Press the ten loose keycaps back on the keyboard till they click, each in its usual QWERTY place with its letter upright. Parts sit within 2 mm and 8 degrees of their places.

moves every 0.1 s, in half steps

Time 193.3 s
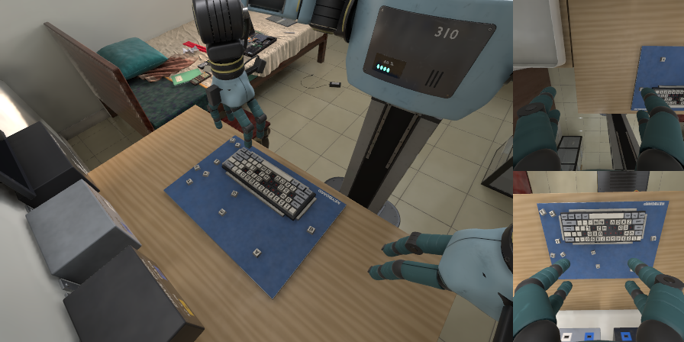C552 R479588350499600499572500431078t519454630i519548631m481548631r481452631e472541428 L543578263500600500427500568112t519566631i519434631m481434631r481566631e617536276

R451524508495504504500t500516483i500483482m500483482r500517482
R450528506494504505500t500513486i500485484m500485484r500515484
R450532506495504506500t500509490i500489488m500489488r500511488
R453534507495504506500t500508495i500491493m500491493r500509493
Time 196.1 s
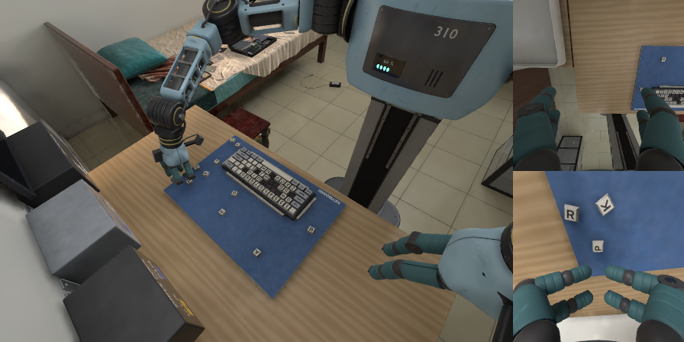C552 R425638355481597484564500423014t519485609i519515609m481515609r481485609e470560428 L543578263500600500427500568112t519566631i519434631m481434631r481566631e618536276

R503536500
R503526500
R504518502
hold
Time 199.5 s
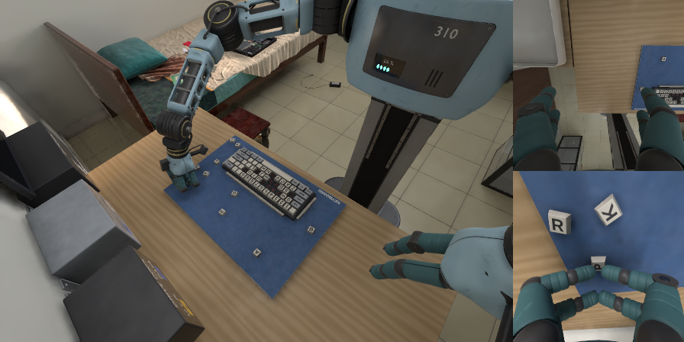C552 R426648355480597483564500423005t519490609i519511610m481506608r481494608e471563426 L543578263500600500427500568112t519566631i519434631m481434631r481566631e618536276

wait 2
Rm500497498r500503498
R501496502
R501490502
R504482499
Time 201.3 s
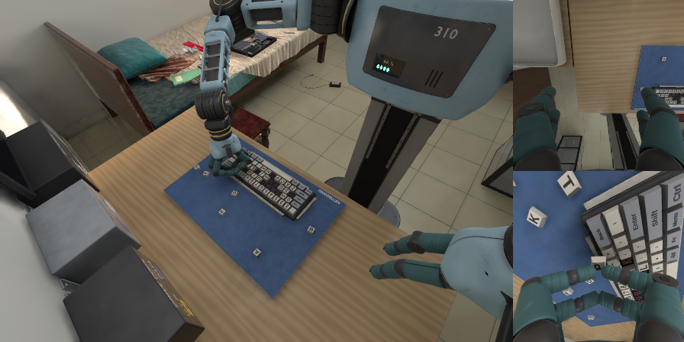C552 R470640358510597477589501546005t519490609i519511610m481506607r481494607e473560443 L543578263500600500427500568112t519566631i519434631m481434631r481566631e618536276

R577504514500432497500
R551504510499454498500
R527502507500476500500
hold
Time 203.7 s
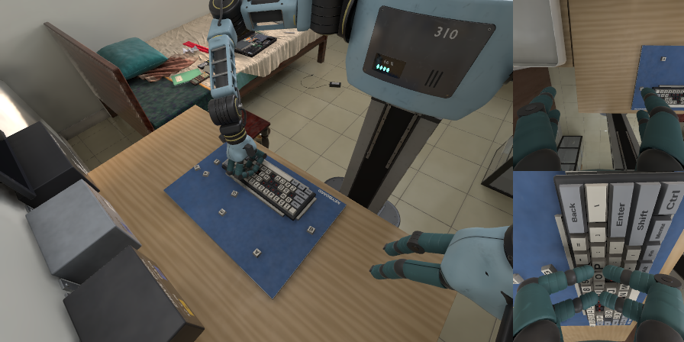C552 R480644361519597483569500572009t519487609i519513609m481508608r481492608e473561441 L543578263500600500427500568112t519566631i519434631m481434631r481566631e618536276

hold
R503496500
R503492500t500505500i500495500m500496501r500504501
R503490500t500505500m500496501r500504501
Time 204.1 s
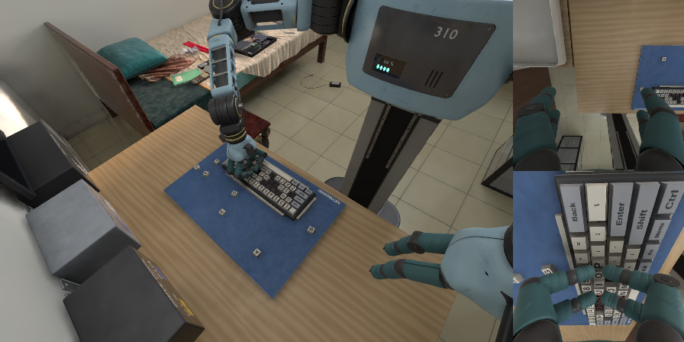C552 R480643361519597483569500572007t519489609i519512609m481510608r481490608e473561441 L543578263500600500427500568112t519566631i519434631m481434631r481566631e618536276

Rt500505500i500495500m500496501r500504501
Rt500505500i500495500m500496501r500504501
Rt500501499i500498499m500498499r500502499
Rt500503498i500495497m500495497r500505497
Rt500502498i500496497m500496497r500504497
Ri500497498m500497498r500503498
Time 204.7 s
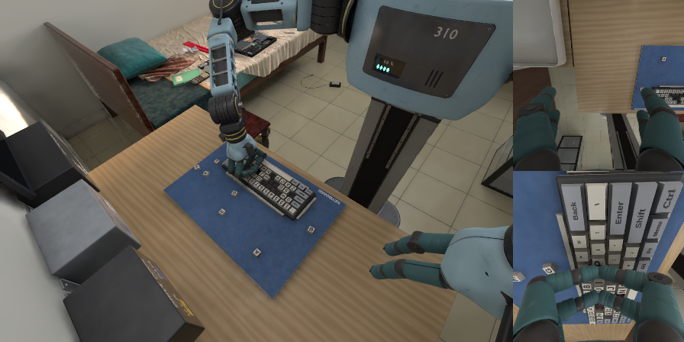C552 R480643361519597483569500572000t519494609i519506609m481506609r481494609e473560441 L543578263500600500427500568112t519566631i519434631m481434631r481566631e618536276

hold
R500502500
R500508500
R503514500i500498498m500498498r500502498
R503516500t500501499
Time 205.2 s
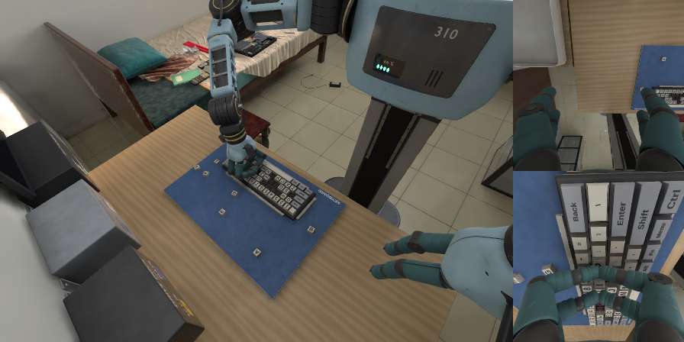C552 R480643361519597483569500572000t519494609i519506609m481506609r481494609e473561441 L543578263500600500427500568112t519566631i519434631m481434631r481566631e618536276

R503518500t500502499i500497498m500497497r500503497
R501522502t500503498i500495497m500494496r500506496
R502520503t500504499i500494498m500493496r500507496
hold
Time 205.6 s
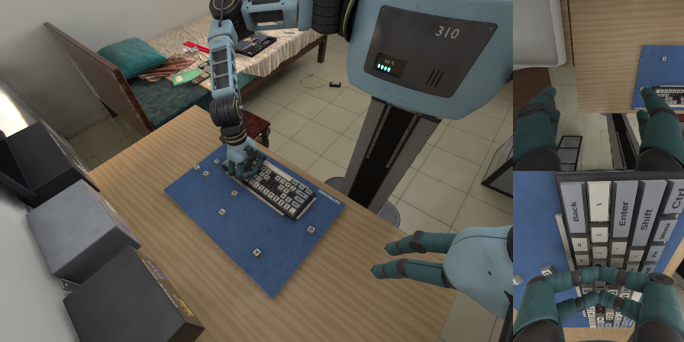C552 R480644360517597483569501572000t519495606i519506606m481506609r481494609e473561440 L544578263500600500427500568112t519566631i519434631m481434631r481566631e618536276

hold
hold
R502508503
R502498503m500494496r500506496
R500484503499498496500t500500501i500498500m500498497r500502497
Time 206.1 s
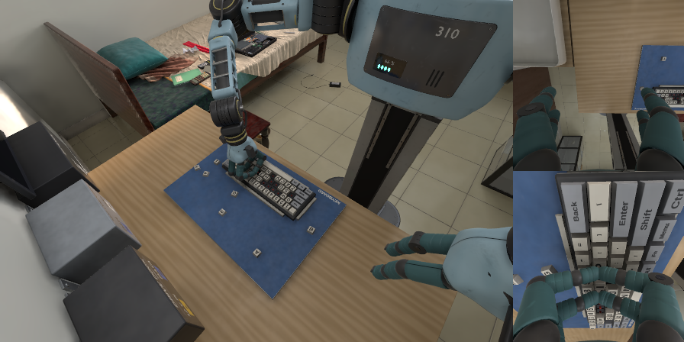C552 R480644360517597483569500572000t519495607i519506607m481506609r481494609e473561440 L544578263500600500427500568112t519566631i519434631m481434631r481566631e618536276

R491472504498494497500t500494501i500504501m500504499r500496499
R463468507498482497500t500491501i500508501m500509500r500491500
R432474512499470498500t500492501i500508501
R396488513500454500500
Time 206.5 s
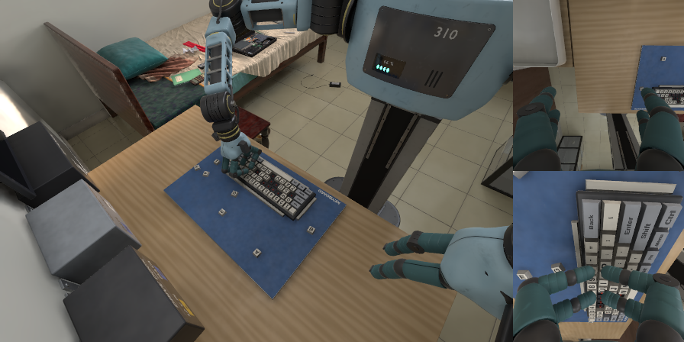C552 R475640361520597484563500578009t519487609i519512609m481512609r481488609e473560441 L543578263500600500427500568112t519566631i519434631m481434631r481566631e618536276

R376500516500446500500
R373514515500444500500
R387522515498450501500
R421524513498464501500
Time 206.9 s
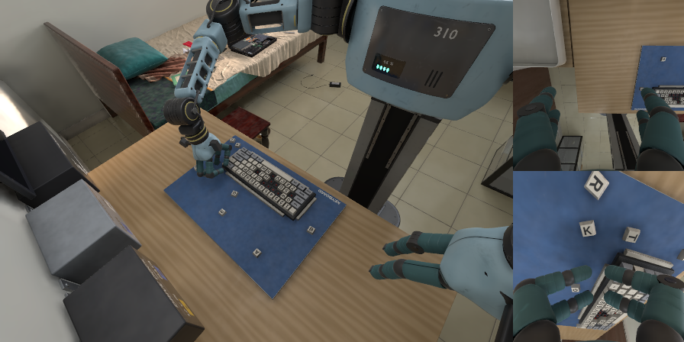C552 R455642364525596491537499593013t519485609i519515609m481515609r481485609e471562434 L543578263500600500427500568112t519566631i519434631m481434631r481566631e618536276

R451520508500478503500
hold
R494506502
hold
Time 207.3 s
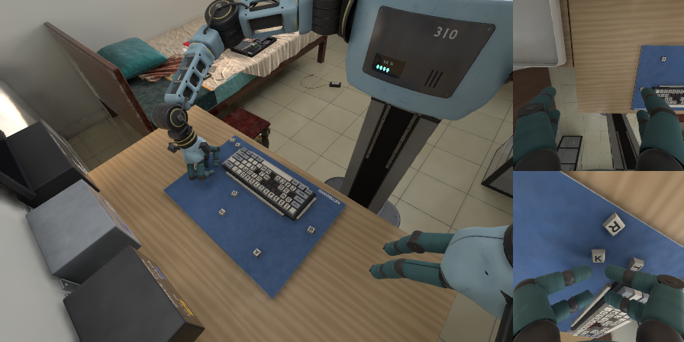C552 R448644365526596493528500596013t519485609i519515609m481515609r481485609e471563430 L543578263500600500427500568112t519566631i519434631m481434631r481566631e618536276

hold
hold
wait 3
R503508500500498500500t500501499i500498499m500498499r500502499
R503518500t500503498i500496497m500496497r500504497
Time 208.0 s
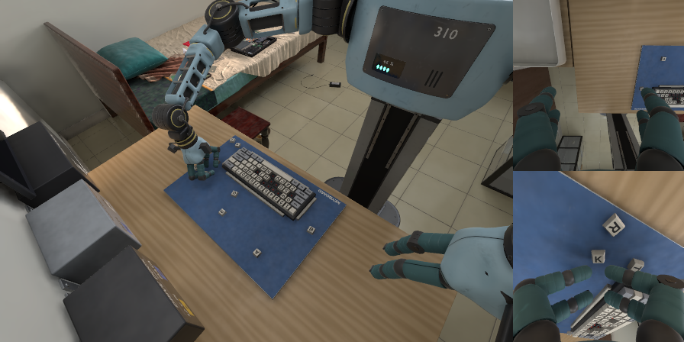C552 R448645365525597493527500596013t519485609i519515609m481514609r481486609e471563430 L543578263500600500427500568112t519566631i519434631m481434631r481566631e618536276

R503522500t500501499i500499499m500499499r500501499e498504484
R502518499t500502500i500497499m500497499r500503499
R500510500498500501500t500500502i500501502m500501502r500499502
R501504502
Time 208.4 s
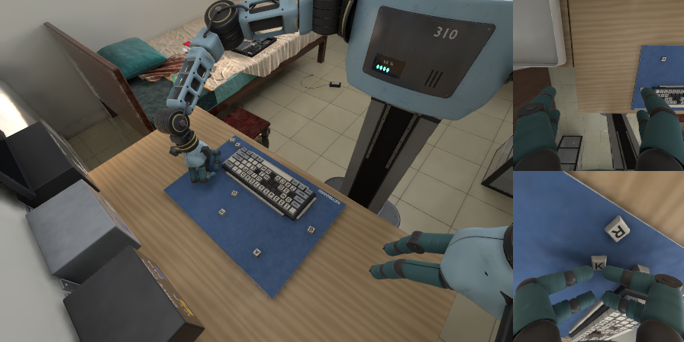C552 R448648365525596493527500596008t519487608i519512608m481512608r481488608e471564429 L543578263500600500427500568112t519566631i519434631m481434631r481566631e618536276

hold
Rt500505500i500495501m500495501r500505501
Ri500495500m500495500r500505500
Rt500506500i500495500m500495500r500505500
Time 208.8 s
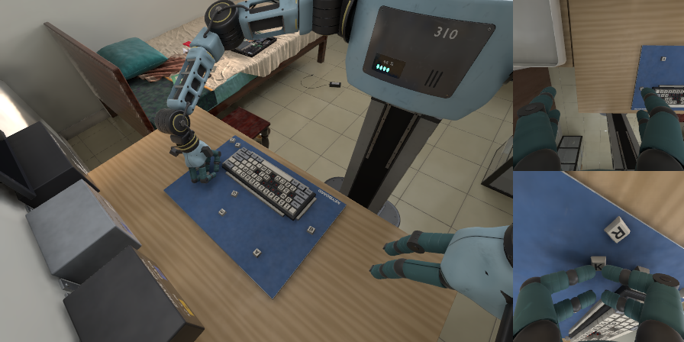C552 R448648365525597493527500596006t519489610i519511610m481511609r481489609e471564429 L543578263500600500427500568112t519566631i519434631m481434631r481566631e618536276

Rt500500499i500500499m500495499r500505499
Rt500502498i500497498m500498499r500502499
Rt500504496i500494495m500497497r500503497
Ri500494496
hold
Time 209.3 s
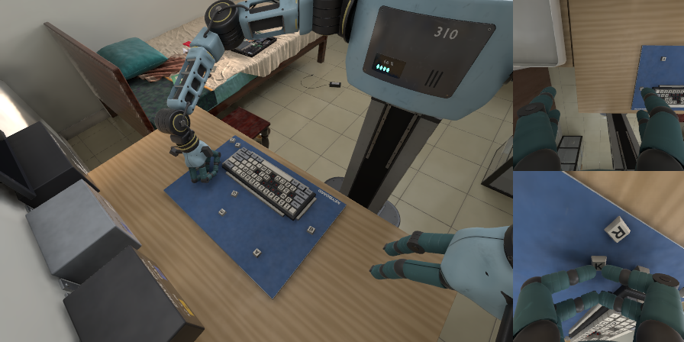C552 R448648365525597493527500596005t519490610i519511610m481506608r481494608e471564429 L543578263500600500427500568112t519566631i519434631m481434631r481566631e618536276

hold
R501498502i500493496m500497498r500503498
R501496502
R501490502
R506482501500498500500
R523472501500486500500
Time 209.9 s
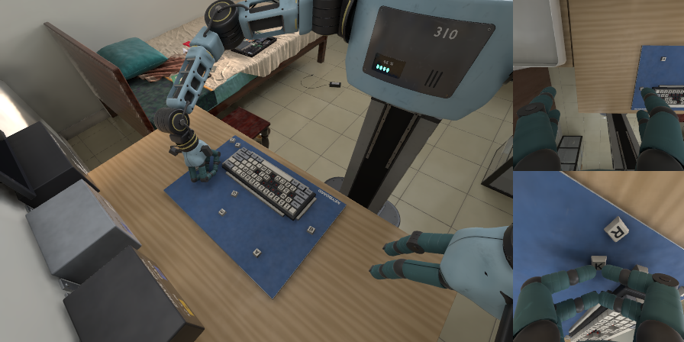C552 R448647365525597493526500596005t519490610i519511610m481506608r481494608e471563429 L543578263500600500427500568112t519566631i519434631m481434631r481566631e618536276

R547464503500468500500
R584460504500440500500
R615462506500416500500
R641472507500398500500t500505497i500492495
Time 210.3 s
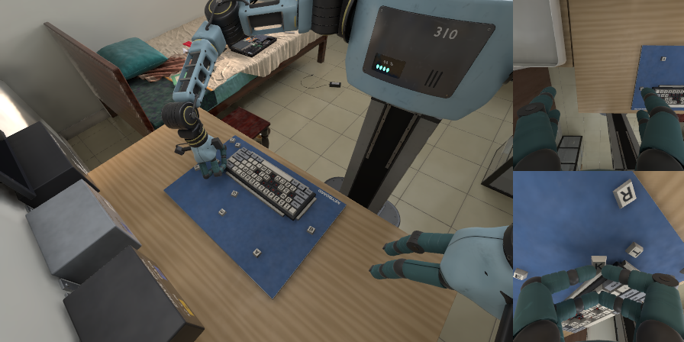C552 R459641365525597500499500600005t519490610i519511610m481506608r481494608e471561433 L543578263500600500427500568112t519566631i519434631m481434631r481566631e618536276

R649484509502390499500
R641496507502394499500e496492474
R622502506500404497500
R590504505500428497500
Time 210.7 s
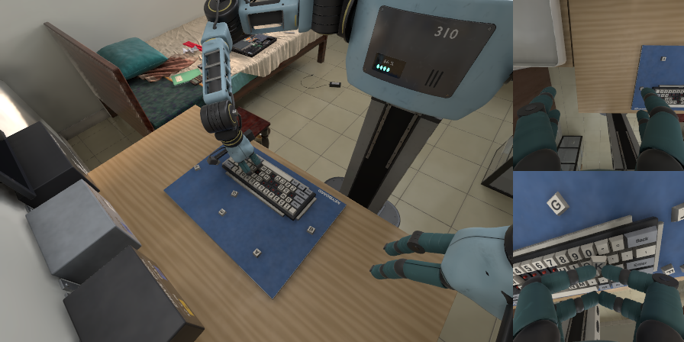C552 R482640367520597515443500582005t519490610i519511610m481506608r481494608e471560430 L543578263500600500427500568112t519566631i519434631m481434631r481566631e618536276

R560504504500452497500
R531502502
R514500502
R506500501500498500500
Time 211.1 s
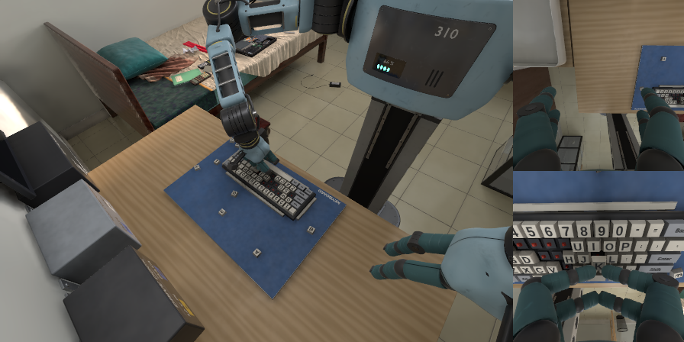C552 R489640367518597519427500568005t519490610i519511610m481506608r481494608e470560428 L543578263500600500427500568112t519566631i519434631m481434631r481566631e618536276

hold
hold
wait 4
R502504503500498500500
R502508503500496500500
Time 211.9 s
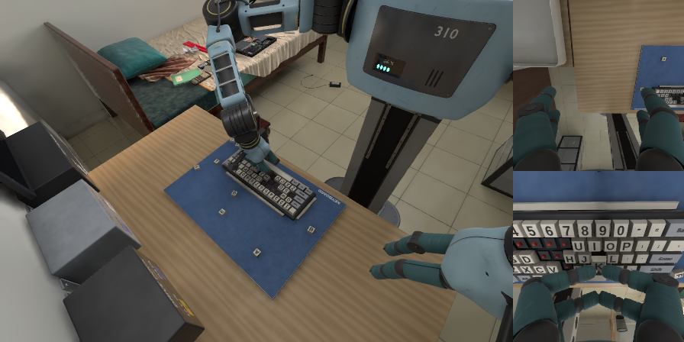C552 R489640367518597519427500568005t519490610i519511610m481506608r481494608e470560428 L543578263500600500427500568112t519566631i519434631m481434631r481566631e618536276

R502514503
R501516502
R503512500
R503508500
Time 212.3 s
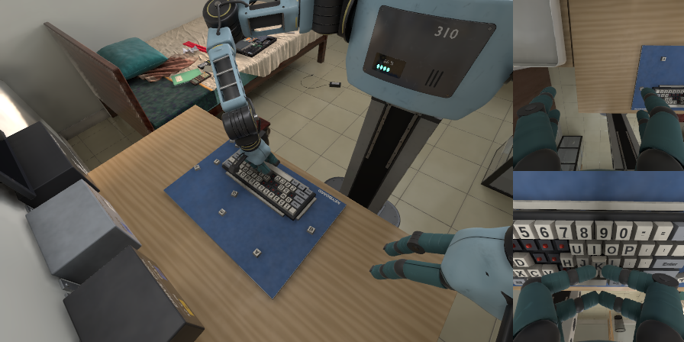C552 R489643367518597519426500567005t519490610i519511610m481506608r481494608e470561427 L543578263500600500427500568112t519566631i519434631m481434631r481566631e618536276

hold
R501502502t500503498i500494496
Rt500501499i500498498m500499499r500501499
Rt500499500i500501500m500501500r500499500
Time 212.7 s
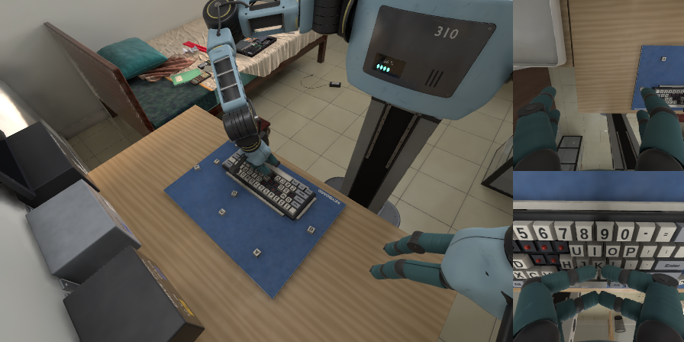C552 R490643367517597519426500567004t519490609i519511610m481506608r481494608e470561427 L543578263500600500427500568112t519566631i519434631m481434631r481566631e618536276

Rt500497500i500504500m500503500r500497500
hold
Rt500499500i500501500m500504500r500496500
hold
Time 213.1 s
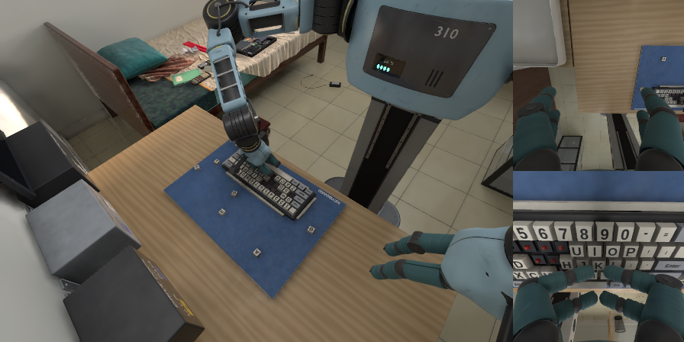C552 R489644367517597519426500567009t519488609i519513609m481509608r481491608e470561427 L543578263500600500427500568112t519566631i519434631m481434631r481566631e618536276

R501496502
R501492502t500505500i500495500m500496501r500504501
R500490500i500495500m500496501r500504501
R501492502t500505500i500494500m500496501r500504501
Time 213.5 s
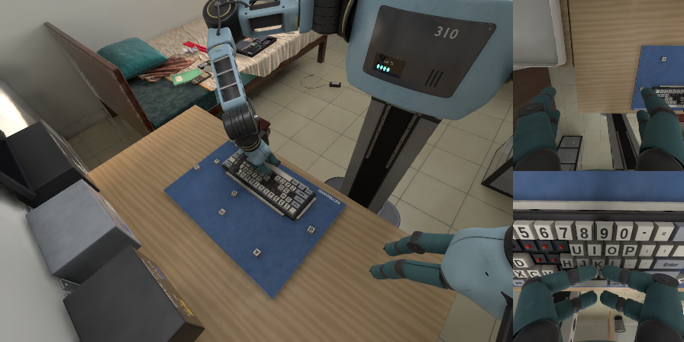C552 R489643367517597519426500567002t519491609i519510610m481509609r481491609e470561427 L543578263500600500427500568112t519566631i519434631m481434631r481566631e618536276

Rt500505500i500495500m500495501r500505501
R501498502t500501499i500498499m500499499r500501499
Rt500503498i500496497m500496497r500504497
Rt500505497i500493495m500493495r500507495
Rt500504498i500495497m500495497r500505497
Rt500502499i500497498m500497499r500503499
Rt500501499i500498498m500498499r500502499
hold
R501502502t500501499m500498498r500502498
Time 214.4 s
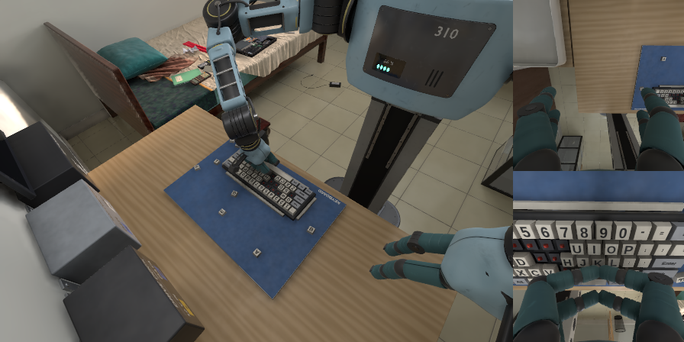C552 R489642367517597519426500567000t519495609i519507609m481506609r481494609e470561427 L543578263500600500427500568112t519566631i519434631m481434631r481566631e618536276

R501508502i500498498
R501514502t500501499
R501518502m500498498r500502498
R501518502t500501499i500497498m500497498r500503498
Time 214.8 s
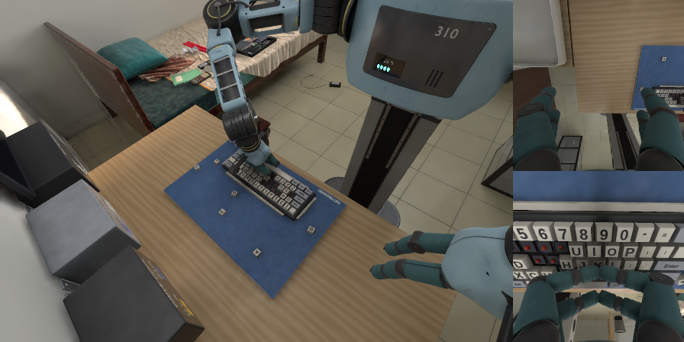C552 R489644367517597519426500567000t519495608i519507608m481506609r481494609e470561427 L543578263500600500427500568112t519566631i519434631m481434631r481566631e618536276

R501520502t500503498i500494497m500495496r500505496
R501520502m500494496r500506496
hold
Rt500503500i500494499m500494496r500506496
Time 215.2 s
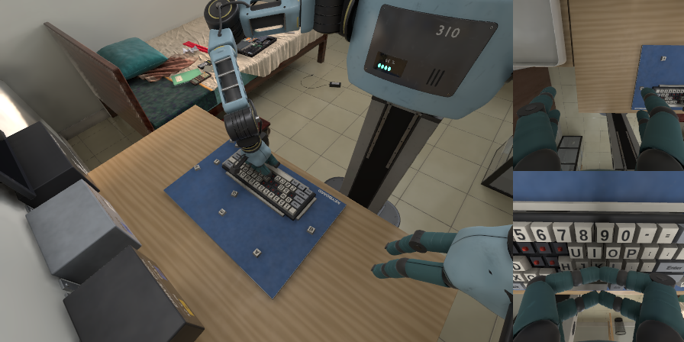C552 R489645367516597518426500567000t519496606i519507606m481506608r481494608e470561427 L544578263500600500427500568112t519566631i519434631m481434631r481566631e618536276

hold
hold
R500506503
R500496503
R498482504502502496500t500500502i500497501m500498498r500502498
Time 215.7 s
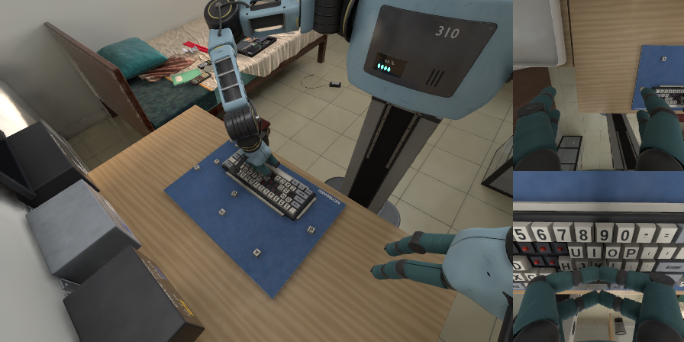C552 R489644367516597518426500567000t519496607i519507607m481506608r481494608e470561427 L544578263500600500427500568112t519566631i519434631m481434631r481566631e618536276

R495472511503508498500t500494502i500504502m500504500r500496500
R486470532502528499500t500490501i500508501m500509500r500491500
R474474560502552499500m500508501
R455486589500580500500r500494501
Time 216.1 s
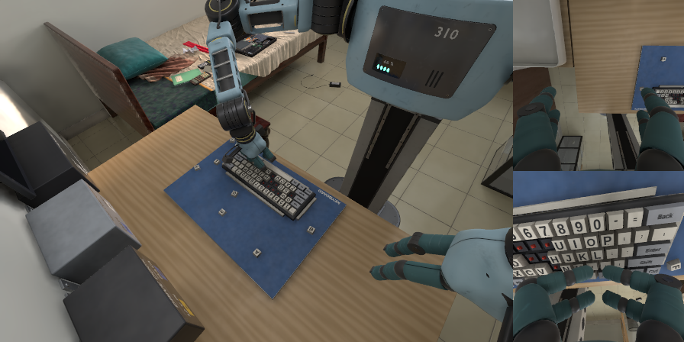C552 R486640373520597515439500579011t519486609i519513609m481513609r481487609e471560434 L543578263500600500427500568112t519566631i519434631m481434631r481566631e618536276

R441494609500600500500
R429502617502610499500
R428506619502612499500i500501500m500501500
R433514605502600499500
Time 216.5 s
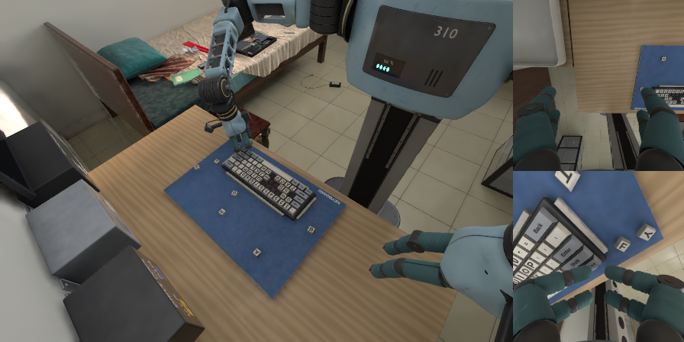C552 R475640391526596500497501600014t519485609i519515609m481515609r481485609e480560457 L543578263500600500427500568112t519566631i519434631m481434631r481566631e618536276

R442522591500586500500
R460524564501560502500
R476520539501536502500
R490512517
